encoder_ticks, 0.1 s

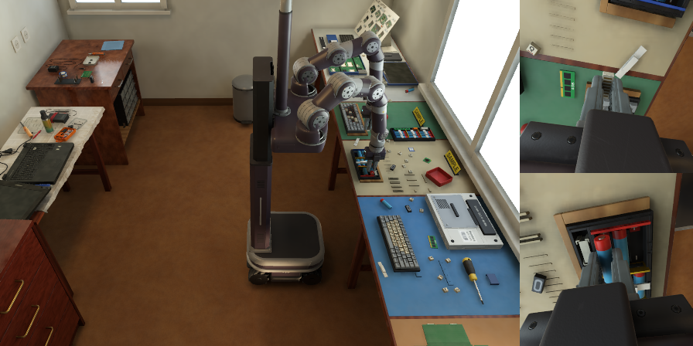R joints -24 48 46 72 0 14 113, 407 -38 46, 0 0 -100, -100 -2 0, 17. L joints 8 61 0 109 0 11 -97, 434 241 103, -1 0 -100, -100 -2 1, 13. Torso joints 800. Base. Camera -165 -1649 1435, 1 75 -66, 100 0 0
1779,2597,2568,2862,2046,2210,3329,17,2137,2741,2050,3283,2050,2170,947,13,800,0,0,2048

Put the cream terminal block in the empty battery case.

1779,2610,2568,2853,2046,2206,3329,0,2137,2741,2050,3283,2049,2170,947,0,800,0,0,2048
